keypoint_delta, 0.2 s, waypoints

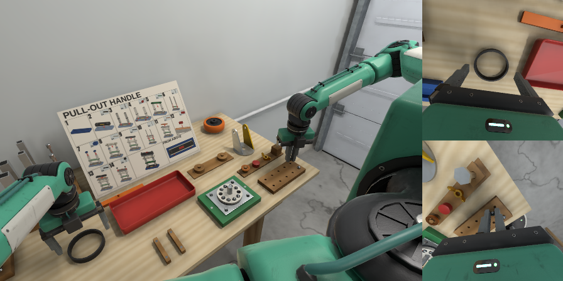R 280 551 660, 0 100 0, 99 0 12, 11. L -345 550 353, 1 100 1, 80 -1 60, 106. Base. Camera 598, -1 58 82, 100 2 0

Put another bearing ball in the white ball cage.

R432483459511500500489500498 L499501501500500498501498497 B500499500
